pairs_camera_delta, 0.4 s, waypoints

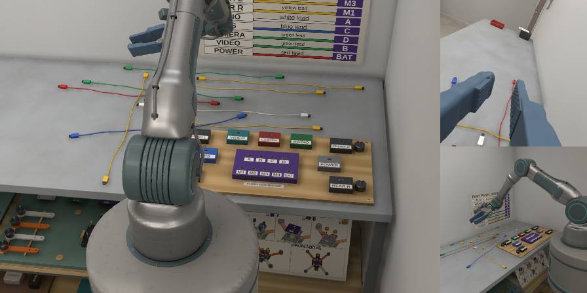R -231 -286 1833, -91 18 38, 14 -72 68, 28. Base. Camera 1964, -3 -76 -65

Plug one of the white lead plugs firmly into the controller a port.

position x=+3 y=+80 z=+69 | base forward=+0 left=+0 turn_left=+0.0
